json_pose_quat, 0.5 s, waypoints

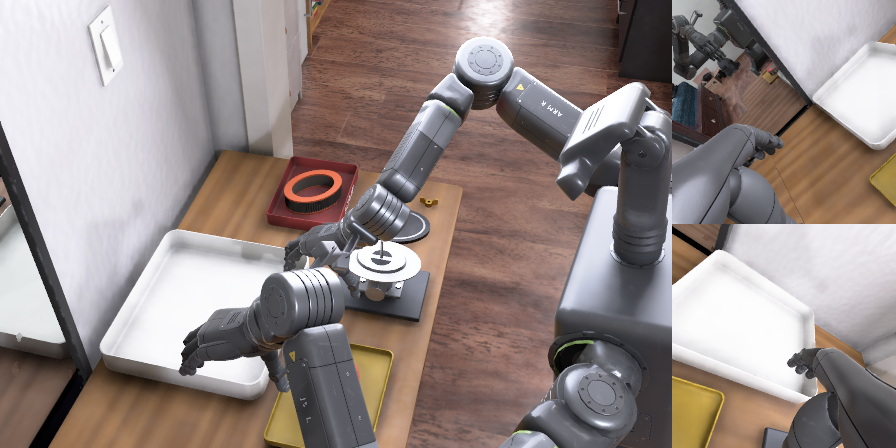R 531 -11 114, 0 0 -100, 100 -6 0, 96, tips 16 -20 119, 21 113 120, 4 113 121, -13 114 117, -28 112 97. L 474 335 314, 0 0 -100, -100 0 0, 96, tips 15 12 123, 21 -106 124, 4 -106 125, -13 -107 122, -28 -104 102. Base. Camera 94 845 1153, 31 -66 -68, -91 -42 -1
{"right": {"position": [0.531, -0.011, 0.114], "rotation": [0.001, 0.729, 0.685, 0.000], "gripper": 0.096, "thumb": [0.016, -0.020, 0.119], "index": [0.021, 0.113, 0.120], "middle": [0.004, 0.113, 0.121], "ring": [-0.013, 0.114, 0.117], "little": [-0.028, 0.112, 0.097]}, "left": {"position": [0.474, 0.335, 0.314], "rotation": [0.001, 0.707, -0.707, -0.001], "gripper": 0.096, "thumb": [0.015, 0.012, 0.123], "index": [0.021, -0.106, 0.124], "middle": [0.004, -0.106, 0.125], "ring": [-0.013, -0.107, 0.122], "little": [-0.028, -0.104, 0.102]}, "base": [0.000, 0.000, 0.000]}

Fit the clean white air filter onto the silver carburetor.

{"right": {"position": [0.451, 0.134, 0.072], "rotation": [-0.002, 0.637, 0.771, 0.000], "thumb": [0.015, -0.020, 0.119], "middle": [0.004, 0.114, 0.121], "little": [-0.028, 0.111, 0.098]}}
